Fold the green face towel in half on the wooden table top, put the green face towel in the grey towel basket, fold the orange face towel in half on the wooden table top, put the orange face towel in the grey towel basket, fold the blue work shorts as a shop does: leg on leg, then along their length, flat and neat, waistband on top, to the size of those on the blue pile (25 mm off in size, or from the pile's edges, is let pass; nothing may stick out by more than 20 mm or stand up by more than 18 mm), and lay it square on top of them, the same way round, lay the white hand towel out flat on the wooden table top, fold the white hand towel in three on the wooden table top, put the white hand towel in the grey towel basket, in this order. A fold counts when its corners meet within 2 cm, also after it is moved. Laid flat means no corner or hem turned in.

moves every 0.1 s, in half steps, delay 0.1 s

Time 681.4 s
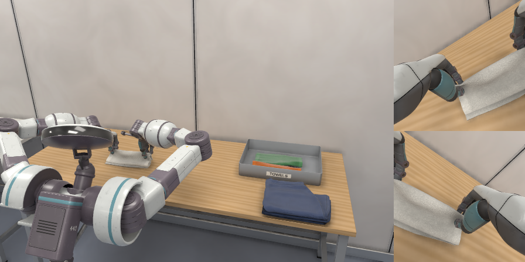C523 R420727711497600503528498596012t522545652i529576654m506578654e500663605 L365729726506600500472502404008t522453652i530426654m505424654e268653627

R502506501 L502506501m501507498
R500514503 L500512503i499514496
R500516503 L500516503t501482494
R500516503 L500516503i499514495
R500514503 L500514503t501481493m500507497
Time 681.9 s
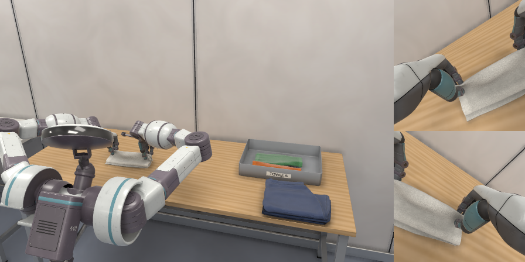C523 R420728712497600503528498596012t522545652i529576654m506578654e500665606 L365730727506600500472502404007t522454652i530427655m506425654e268653628

R500516503 L502514504i500514495
R502514504 L502514504
R502514504 L500516503
R502514501 L500514500
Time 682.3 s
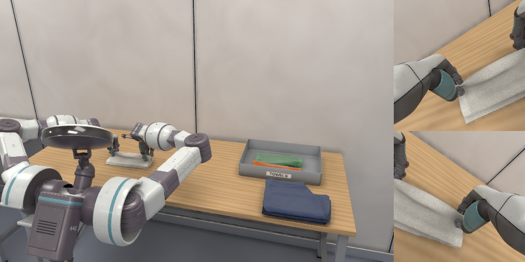C523 R420732712497600503528498596012t522545652i529576654m506578654e499667606 L365733727506600500472502404007t522454653i530427655m506425654e269654629

R500512500 L500512500t501483494i499513495
R500508500 Lt501486495i499511496m500505498
R500506503 L500506503t501487496i500509497
R502506504t501514496i500490497m500495499 Lt500492498i500506498m500503499
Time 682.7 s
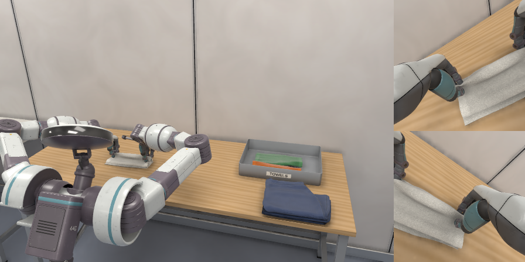C523 R420733713497600503528498596011t522545652i529576654m506577654e499668606 L365735728506600501472502404007t522454653i529427655m506426654e270655629

Rt501512496m500496499 L500506503t500499500i500501499m500501500
R502506504t500507498i500494498m500497499 L500506503t499507500i500495500m500496500
Rt499498500i500499500m500500499 L501508506t499504500i500498500m501500500
R502506504t499491501i500504500m500504500 L501508506t499507500i500495500m500497500
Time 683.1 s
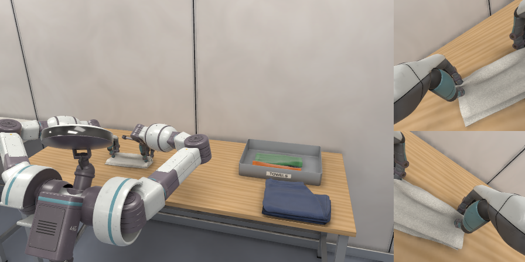C523 R420734713497600503528498596012t522545652i530576654m506577654e499668606 L366735728506600501472502404011t522456653i530426655m505424655e270655629

R501506506t499493501i500502500m500502501 L501506506i500497500
R501506506t499490501i500505500m500505501 Lt499508500i500493500m500494500
R502504504m500503501 L501504506t500506500i500496500m500496500
R502504504t499490500i500507500m500506500 L501504506t500509500i500493500m500494500
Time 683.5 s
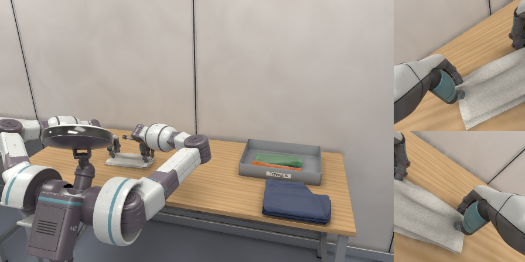C523 R420734714497600503528498596023t522537653i530580654m506580654e499668607 L366736729506600500472502404021t521462653i530421654m506421654e271655630

R502504504t499494500i500502500m500502500 L501504506m500495500
R501502506t499492500i500503500m500504500 Lt500510501i500492500m500492500
R501502506t500493501m500502500e496494502 L502502504i500498500
R502502504t500491500i500504500m500504500 L501502506t500510501i500497500m500491500
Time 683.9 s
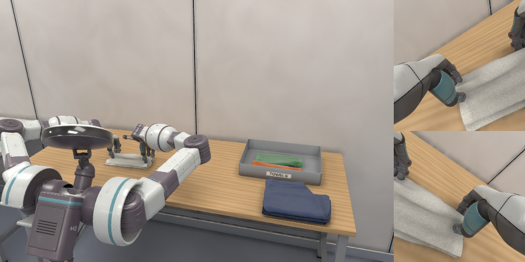C523 R421734715497600503528498596035t521530653i530585654m506585655e498668607 L366736730506600500472502404035t521469653i530414654m506415654e271655630

R502502504t500494500 L501502506t500508500m500495500
R502502504t500493500i500505500m500504500 L501502506t500509500i500496500m500497500
R501502506i500503500 L502502504t500508500m500501500
R501502506t501494500i500505500m500505500 L502502504t500508500i500496500m500499500
